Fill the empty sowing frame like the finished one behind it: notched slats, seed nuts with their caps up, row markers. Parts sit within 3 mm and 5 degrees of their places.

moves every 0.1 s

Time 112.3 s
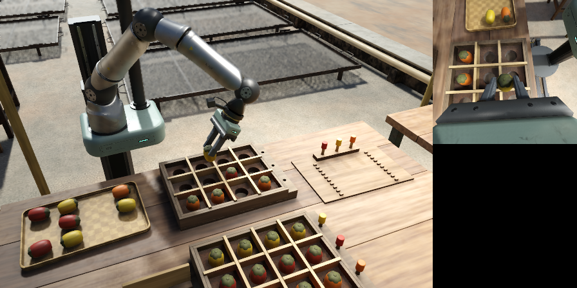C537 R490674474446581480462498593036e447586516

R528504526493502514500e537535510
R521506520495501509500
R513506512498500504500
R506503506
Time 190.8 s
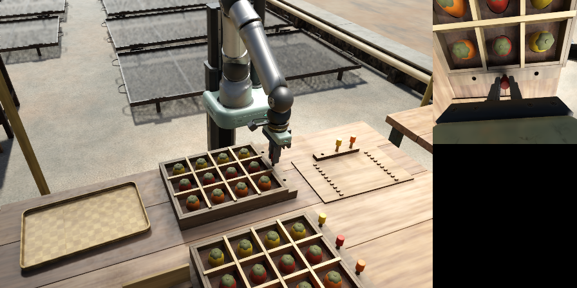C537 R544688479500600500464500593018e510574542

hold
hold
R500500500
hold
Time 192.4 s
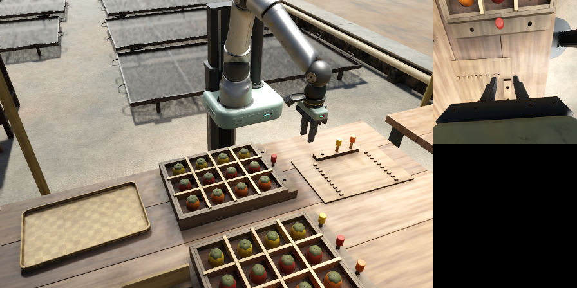C537 R572673490499600500464500593036e522569549

R551501520
R551503520e521508491
R549507518
R544510516
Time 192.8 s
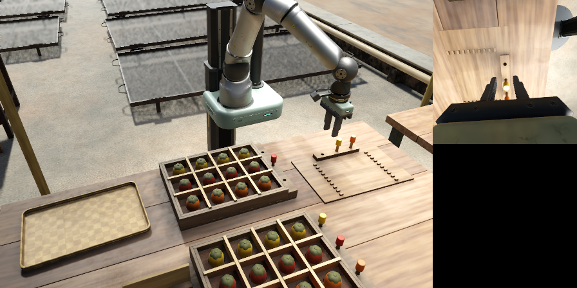C537 R597674500499600500464500593036e532573546

R530513511500500499500
R515513506
R505508502
hold
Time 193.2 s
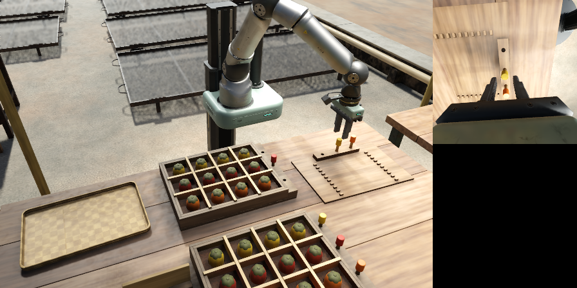C537 R606679504500600500464500593036e537576543

hold
hold
R500505500
R500512500
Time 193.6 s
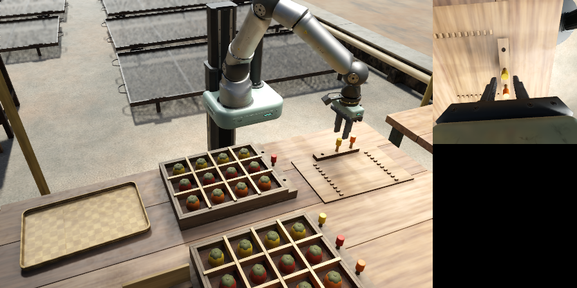C537 R606680504500600500464500593036e538576543

R500518500
R500520500
R500517500
R499512500
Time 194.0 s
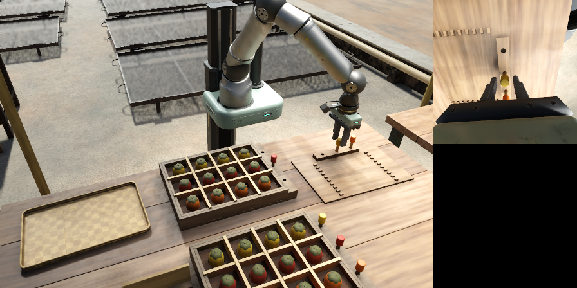C537 R606687504500600500464500593036e540578540

R500506500
hold
hold
R500500500500500500476
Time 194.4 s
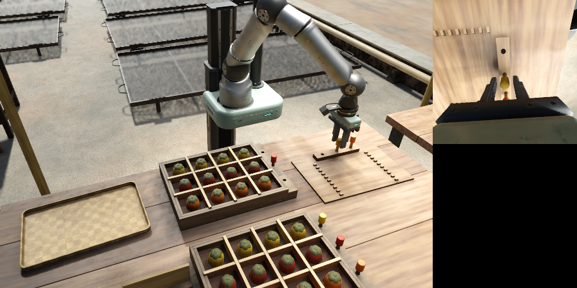C537 R606689504500600500464500593036e540579540

R500500500
hold
hold
hold
R500500500500500500493
R500500500500500500504
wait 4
R500492500
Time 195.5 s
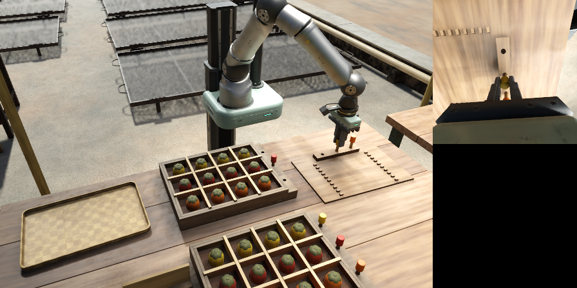C537 R606689504500600500464500593018e540579540

R497485500e492495504
R485480499
R470479498
R458483498
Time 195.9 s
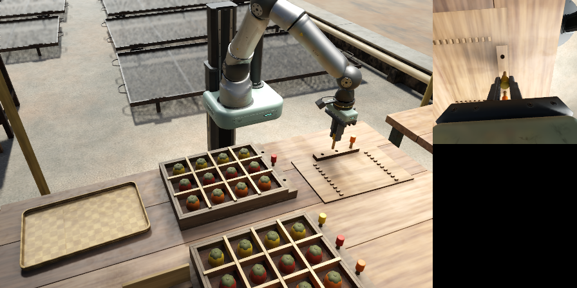C537 R599681503500600500464500593018e534574544

R450490497
R447495496
R447496496e475488517
R447496496
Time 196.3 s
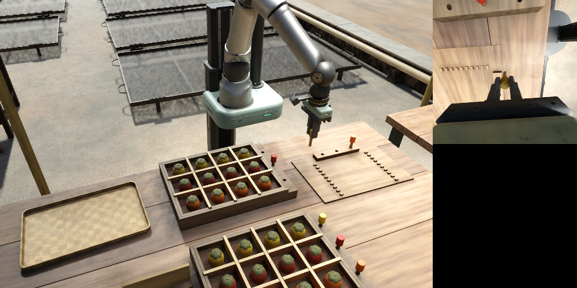C537 R577678501500600500464500593018e522568553

R446496496
R446497497
R447497497
R449497497
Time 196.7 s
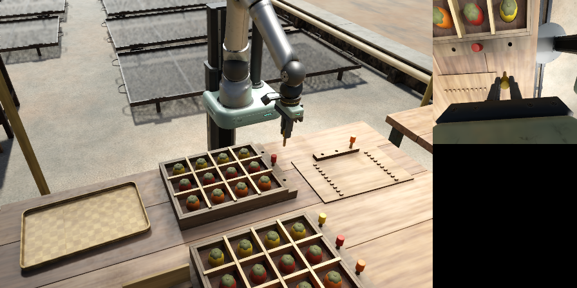C537 R556677499500600500464500593018e515564561

R453497497
R466498497
R479499498
R490500499
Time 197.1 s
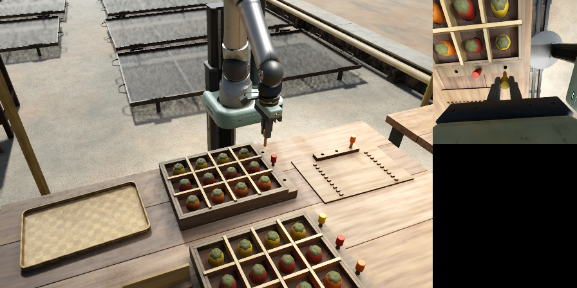C537 R538675498500600500464500593018e512562565

hold
hold
hold
R500506500
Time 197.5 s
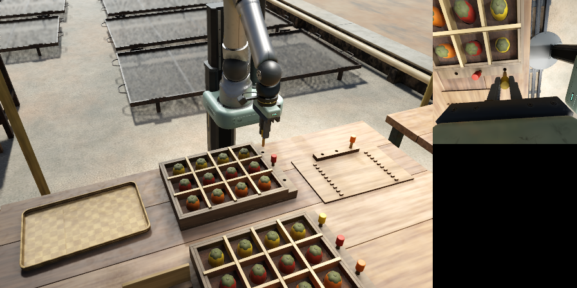C537 R537675498500600500464500593018e512562566

R501512500
R501516500
R500517500e495505487
R500517500e495505488
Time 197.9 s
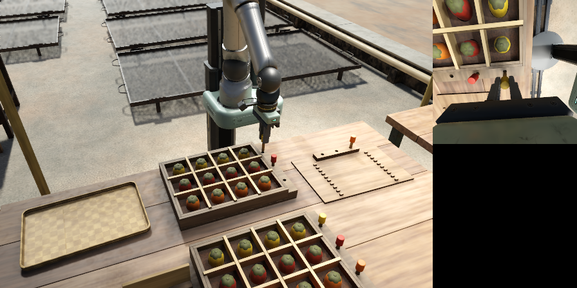C537 R537682498500600500464500593018e510564561

R500515500e497505489
R500512500e498504491
R500510500
R500507500
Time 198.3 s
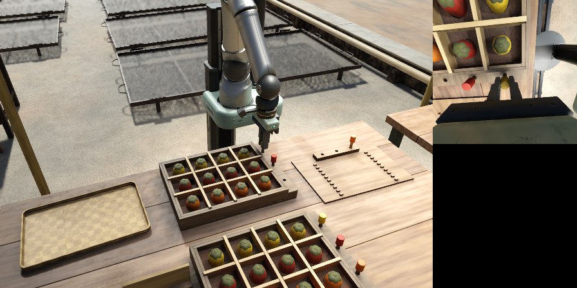C537 R537688498500600500464500593018e509566557

R500504500500500500518
hold
hold
hold
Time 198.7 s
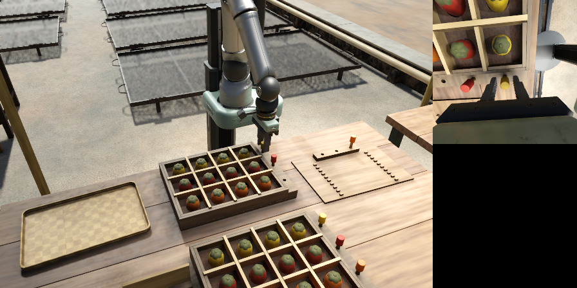C537 R537689498500600500464500593036e509566556

hold
hold
R500492500
R501483500
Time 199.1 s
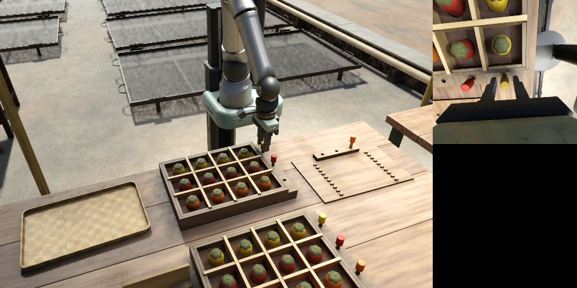C537 R537688498500600500464500593036e510566557

R506470501
R513462501
R528465503
R542474505
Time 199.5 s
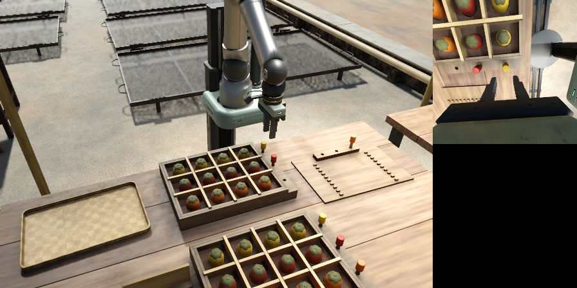C537 R541675498500600500464500593036e513562566

R550485506
R553493506
R555498506e510506482
R555499506e511508479
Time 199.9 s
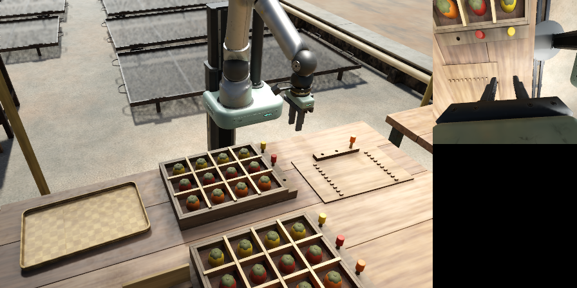C537 R563669501500600500464500593036e518563562

R554500506e515509478
R554500506e519510478
R554500506e521511479
R554501506e524513479
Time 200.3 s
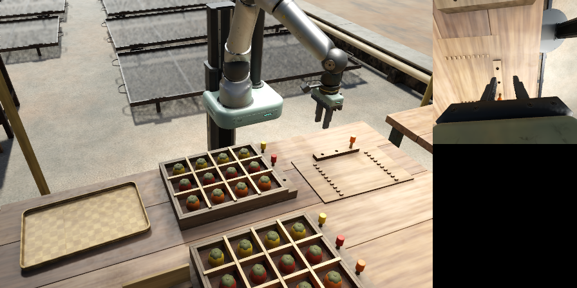C537 R590668505500600500464500593036e526568553

R554503506e527516479
R553506506e529518480
R548514505
R541520504
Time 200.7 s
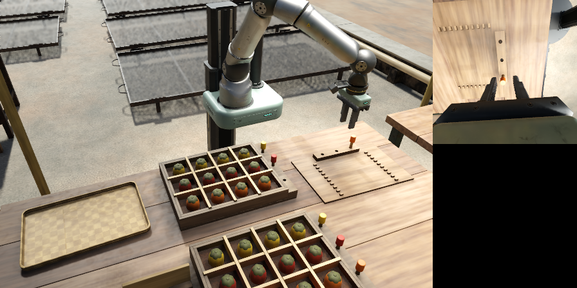C537 R613672508500600500464500593036e539576544

R525521502
R511517501
R502509500
R500503500
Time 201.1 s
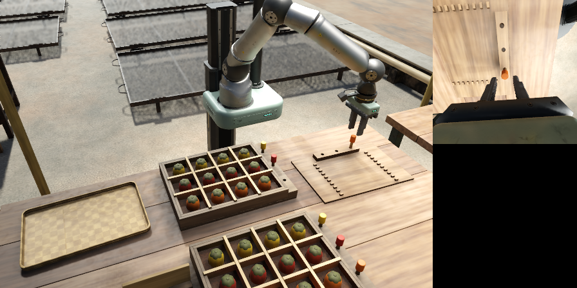C537 R620679509500600500464500593036e545580541

hold
R500500500
R500501500
R500505500
R500511500
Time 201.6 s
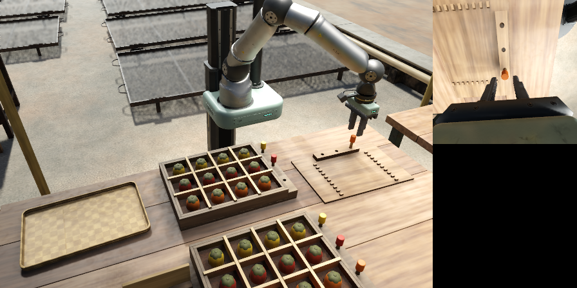C537 R620679509500600500464500593036e545580541

R500517500
R500520500
R500517500
R500512500e502505494
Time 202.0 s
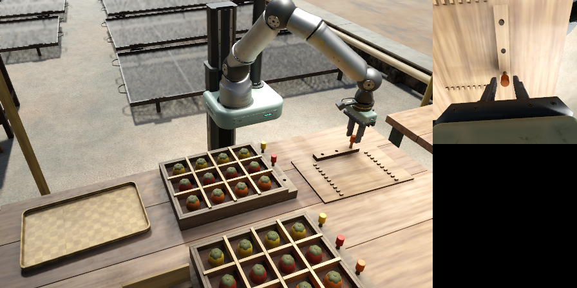C537 R620687508500600500464500593036e548583539

R500506500e500503495
hold
hold
R500500500500500500476
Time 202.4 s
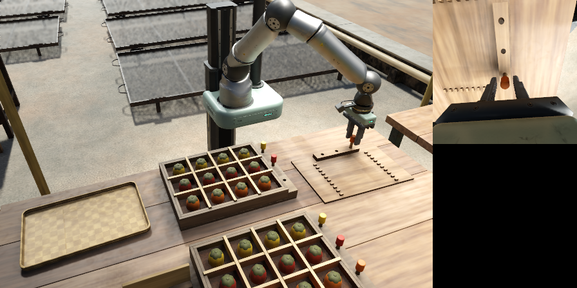C537 R620689508500600500464500593036e548584537

hold
hold
hold
hold
R500500500500500500493
R500500500500500500504
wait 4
R500492500
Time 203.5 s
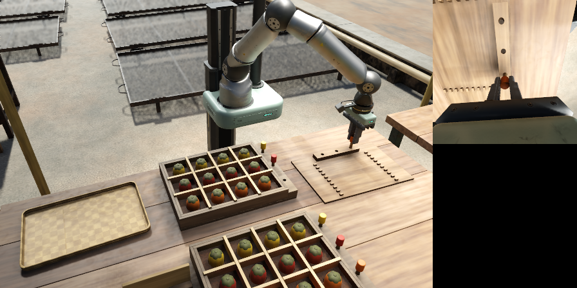C537 R620689508500600500464500593018e548584537

R498484499
R487478492
R475478482
R463483475
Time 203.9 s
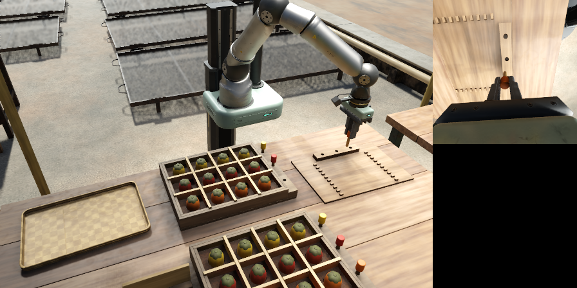C537 R612680503500600500464500593018e542580540

R457490471e472493499
R454495470e472496497
R454497469e474497497
R455497469e476497497
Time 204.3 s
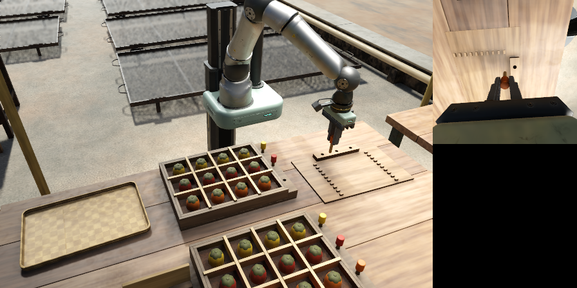C537 R593677489500600500464500593018e530577539

R454498469e478499496
R454498469e478500496
R454498469e479502495
R454498469e479503494
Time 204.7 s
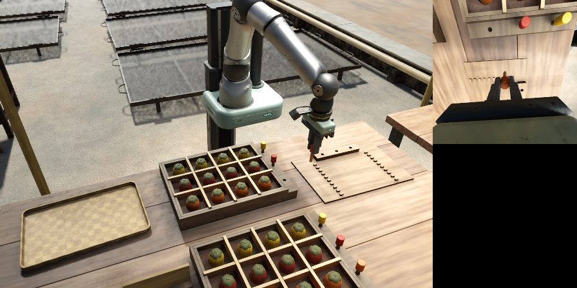C537 R572676475500600500464500593018e520577537

R455498470
R456497470
R460498473
R470499480
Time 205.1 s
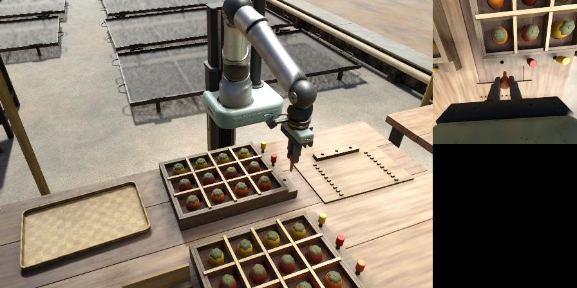C537 R554676463500600500464500593018e513579534

R481499487
R492499494
hold
hold
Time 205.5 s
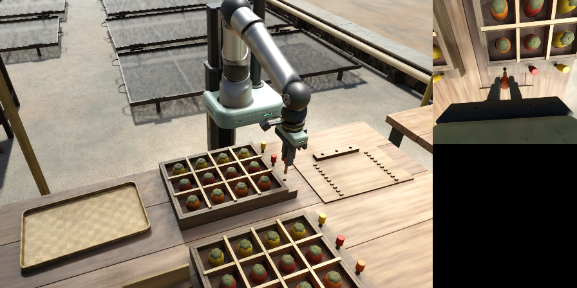C537 R551675460500600500464500593018e511580533

R500500500
hold
R500504500
R500510500
R500515500499500500500e497505495
